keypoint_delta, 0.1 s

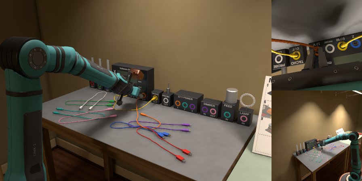R 6 517 1344, 49 57 66, -80 0 60, 11. Camera 561, -1 34 94, 100 3 0

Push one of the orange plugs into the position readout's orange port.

R501497502491503504507503491
